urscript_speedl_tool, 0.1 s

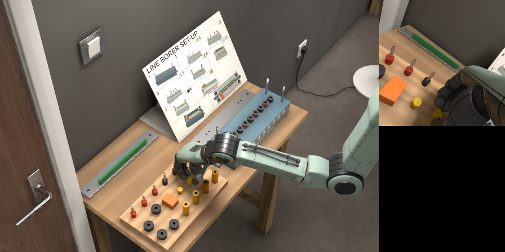R -4 1374 1051, 1 100 1, -72 0 69, 22, tips 19 35 149, 30 76 150, 9 77 150, -13 48 80. Base. Camera 1426, 0 73 68, 100 0 0

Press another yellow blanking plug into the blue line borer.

speedl(in_tool([0.002, 0.003, 0.006, 0.00, 0.00, 0.00]), a=5)
rq_move(207)
set_thumb([0.000, 0.000, 0.000])
set_index([0.000, 0.000, 0.000])
set_middle([0.000, 0.000, 0.000])
set_ring([0.000, 0.000, 0.000])
set_base([0.000, 0.000, 0.00])
